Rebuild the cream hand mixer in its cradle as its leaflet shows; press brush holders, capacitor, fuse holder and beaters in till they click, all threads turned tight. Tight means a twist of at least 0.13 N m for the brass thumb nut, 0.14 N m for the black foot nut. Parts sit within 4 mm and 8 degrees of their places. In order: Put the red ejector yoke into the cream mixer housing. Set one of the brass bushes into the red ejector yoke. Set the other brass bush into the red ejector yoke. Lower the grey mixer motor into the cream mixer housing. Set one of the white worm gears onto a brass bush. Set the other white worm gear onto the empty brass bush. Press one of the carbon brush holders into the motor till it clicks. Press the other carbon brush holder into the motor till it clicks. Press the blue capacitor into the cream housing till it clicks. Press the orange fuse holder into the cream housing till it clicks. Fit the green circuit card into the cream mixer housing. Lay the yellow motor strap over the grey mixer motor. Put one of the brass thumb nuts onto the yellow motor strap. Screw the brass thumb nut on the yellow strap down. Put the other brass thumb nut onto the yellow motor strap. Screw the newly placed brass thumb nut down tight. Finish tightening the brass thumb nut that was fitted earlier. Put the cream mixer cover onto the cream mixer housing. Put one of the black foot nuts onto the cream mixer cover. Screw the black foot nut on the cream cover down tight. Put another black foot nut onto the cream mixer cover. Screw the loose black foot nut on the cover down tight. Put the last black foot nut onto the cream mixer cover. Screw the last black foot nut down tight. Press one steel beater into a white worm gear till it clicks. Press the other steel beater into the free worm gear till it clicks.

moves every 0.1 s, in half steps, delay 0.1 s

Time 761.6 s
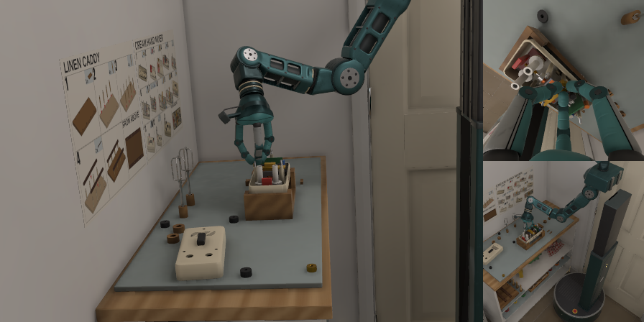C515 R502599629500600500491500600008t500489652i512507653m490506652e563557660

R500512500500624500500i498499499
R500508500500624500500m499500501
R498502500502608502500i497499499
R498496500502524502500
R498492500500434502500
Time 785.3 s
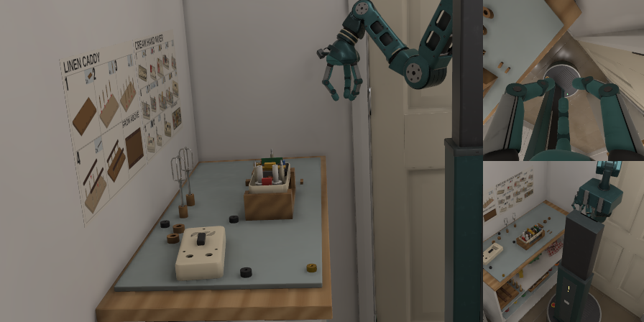C515 R574578711500600500599500512035t500474653i522513652m477513653e619559672

B437504429
B442504434
B448503440
B455503449
B465502460
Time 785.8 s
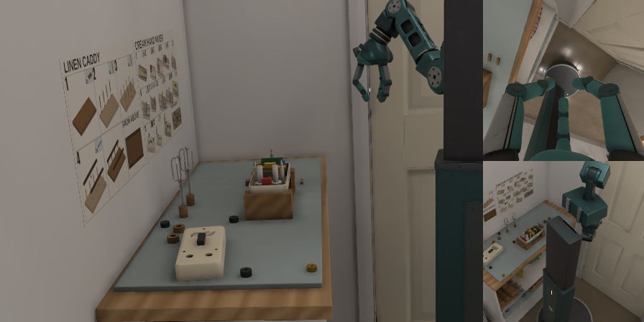C515 R592577694500600500599500487035t500474653i522513652m477513653e626559644

R500502504 B475501472
B486501484
R499502506 B495501495
B500501503
B501501509
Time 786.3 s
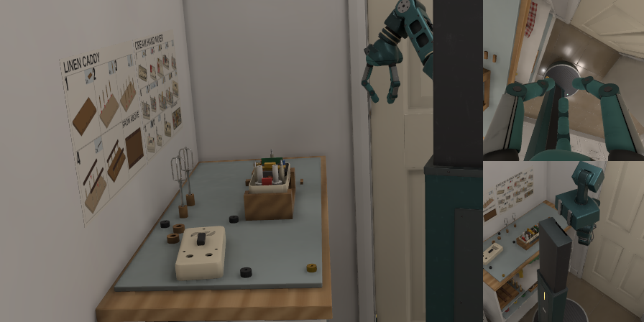C515 R596578688500600500598500480035t500474653i522513652m477513653e627559634

B501501514
B500501520
B500501526
R498500498 B501501533
B501501538
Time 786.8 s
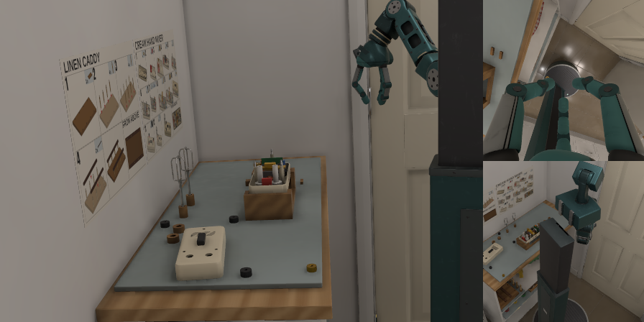C515 R587578686500600500599500487035t500474653i522513652m477513653e623559634

B501501543
R500500500 B501501548
B501501553
B501501557
B501501561
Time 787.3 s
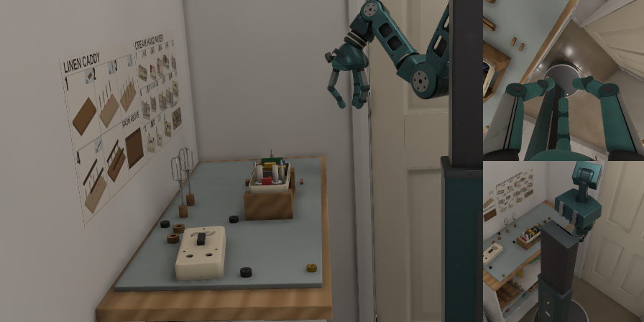C515 R569578678500600500600500505035t500474653i522513652m477513653e614559632

B500501565
B500501570
R498500500 B501501573
B501501576
B501501578
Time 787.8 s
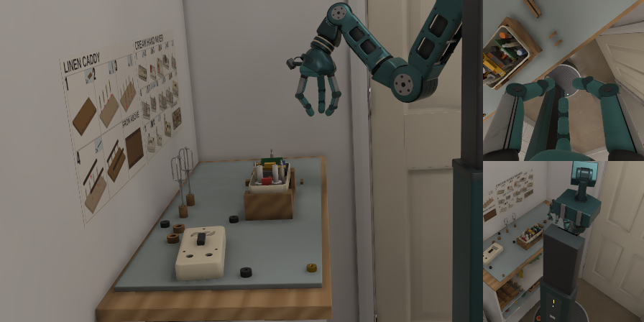C515 R544578659500600500595500530035t500474653i522513652m477513653e600559627

B501501580
B501501582
B501501584
B501501585
B501501586
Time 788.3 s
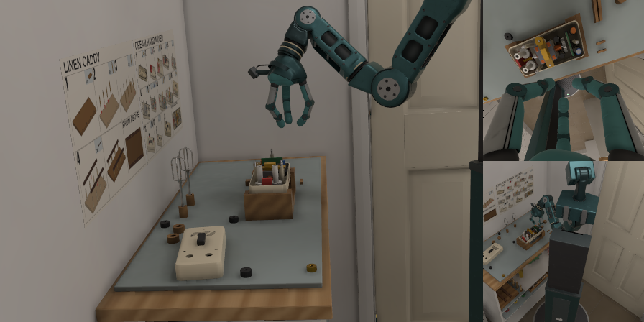C515 R523578630500600500582500558035t500474653i522513652m477513653e585559617

B500501586
B500501587
B501502587
B501502586
B500502583
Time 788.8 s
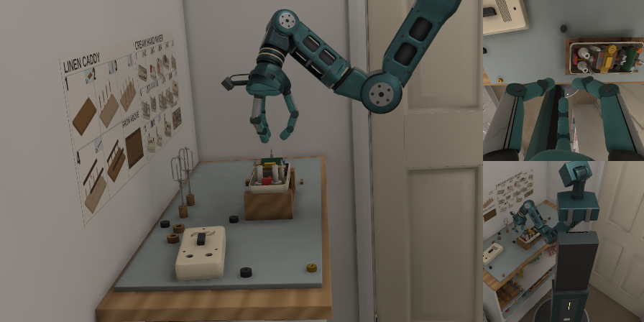C515 R511578594500600500559500581035t500474653i522513652m477513653e574559602

B500502582
B501502581
B501502578
B500502574
B500502572
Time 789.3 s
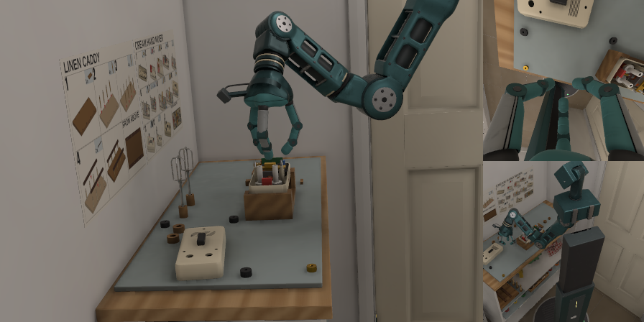C515 R510578559500600500532500595035t500474653i522513652m477513653e569559585

B500502569
B499502565
B499502561
B499502558
B499502553
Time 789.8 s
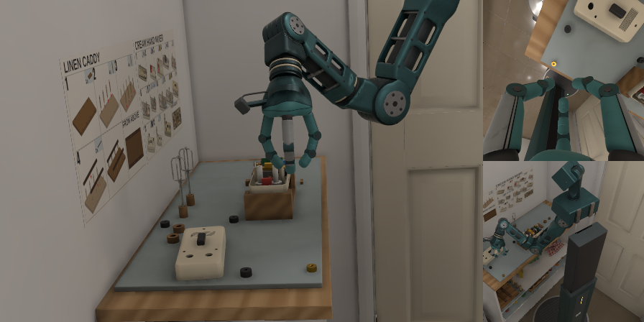C515 R518578531500600500507500600035t500474653i522513652m477513653e568559570

R500500502 B499503548
B499503544
B499503538
B500503532
B500503527
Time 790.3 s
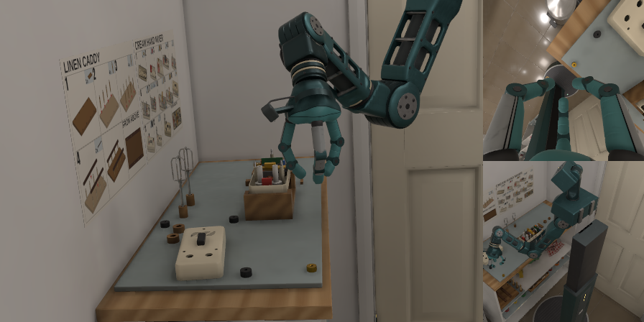C515 R527578514500600500491500600035t500474653i522513652m477513653e571559560

R498500502 B499503521
B499503515
R500498502 B500503510
hold
hold
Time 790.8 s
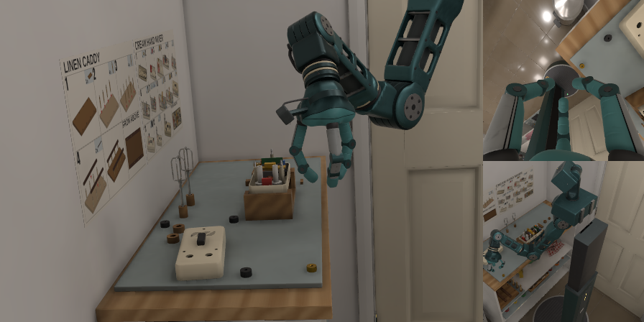C515 R531578508500600500485500599035t500474653i522513652m477513653e572559556

hold
R497520510500508500500 B500500500
R494544519500516500500
R491564527500528500500
R486576533500540500500
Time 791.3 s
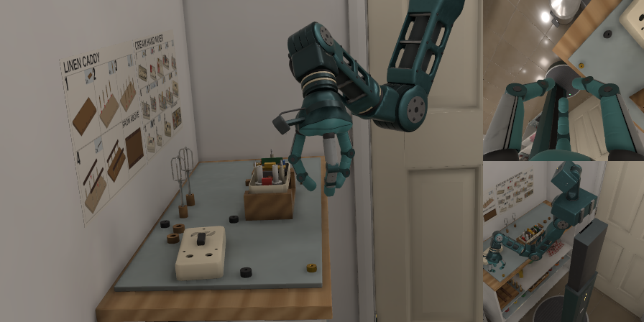C515 R530584511500600500493500600035t500474653i522513652m477513653e574561559

R486582535500548500500
R486582535500552502500
R486580535500552502500
R488580535500550502500
R488582535500546502500
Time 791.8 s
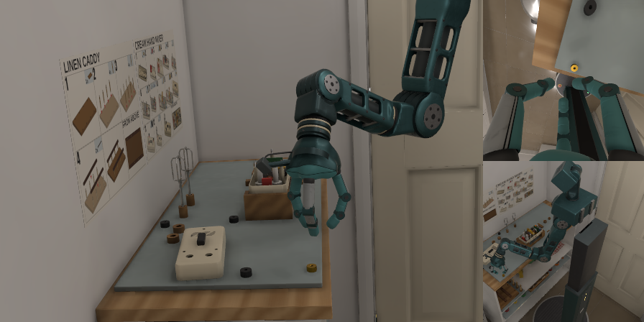C515 R526606520501600500538500593035t500474653i522513652m477513653e585567568

R487580531500540502500
R492564521500526502500
R497546512500512502500
R498524504
hold
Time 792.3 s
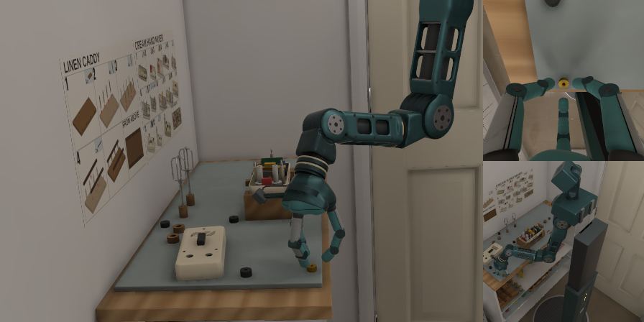C515 R524623526500600500560500580035t500474653i522513652m477513653e592569573

hold
hold
hold
R500512502t500504500i498499500m503498500
R500524502t500506500i496498500m505497500
R500520500
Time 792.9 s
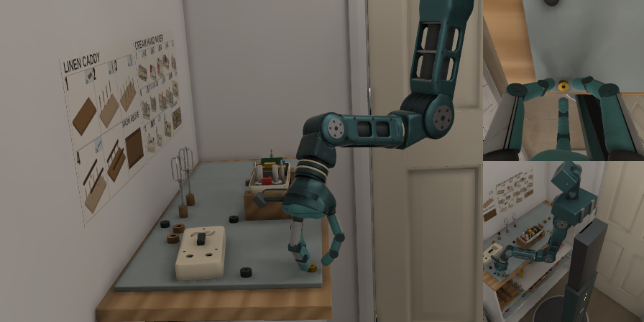C515 R524625526500600500560500580032t500476653i522512652m478512653e592569573

R498510500t500506500i496497500m505497500
Rt500506500i496497500m505497500
Rt500505500i496497500m502499500
Rt500506499i496497500m501499499
Rt500506500i495497500
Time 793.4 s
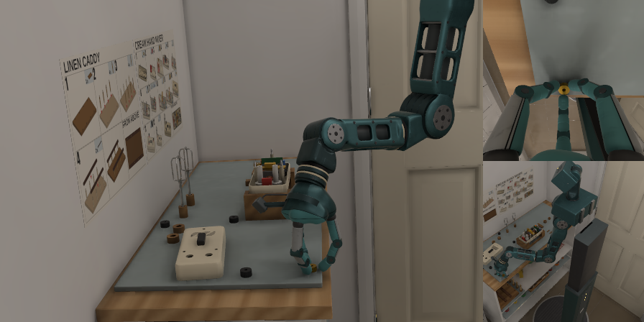C515 R524626526500600500560500580020t500484653i516509653m482510654e592569573

Rt500506500i495497500
Rt500506500i495497500
Rt500507499i497498499
R502502502t500504498i496498498m505497498
R502496502t500507496i492495495m510494496
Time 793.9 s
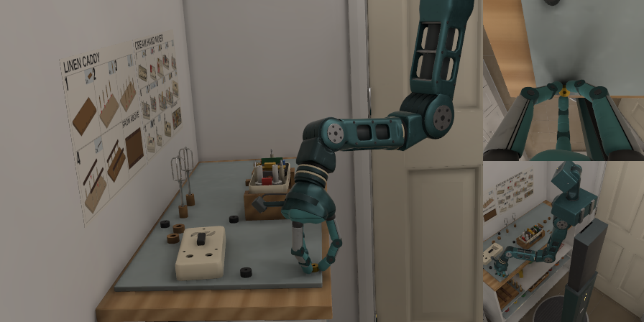C515 R523626526499600500560501580014t500489654i512507653m482511653e592569573

R501488506t500509494i488493492m514492493
R498470518500500498500
R496458538498500498500i489494494
R496448560498500496500
R498442576i489495494m513493494
